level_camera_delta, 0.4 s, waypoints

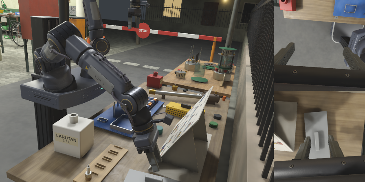R 98 463 595, 39 91 -11, -26 0 -96, 38. L -12 120 1587, 0 100 0, -43 0 -90, 110. Base. Camera 592, 3 35 94, 100 -7 0

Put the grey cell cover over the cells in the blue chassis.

R503500511500500500500 L500500500500500500500 B500500500
